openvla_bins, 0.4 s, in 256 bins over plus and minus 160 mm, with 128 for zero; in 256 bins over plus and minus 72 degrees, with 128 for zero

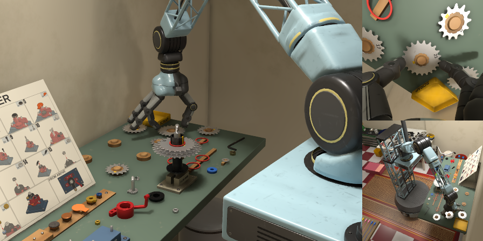R -34 9 1581, 0 93 37, -97 9 -22, 68, tips 0 -47 173, 30 125 157, 0 45 175, -30 124 157. Camera 618, 0 -93 -36

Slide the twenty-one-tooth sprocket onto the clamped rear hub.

128 135 130 128 128 128 114 128 128 127 128 128 128 128 127 127 128 128 128
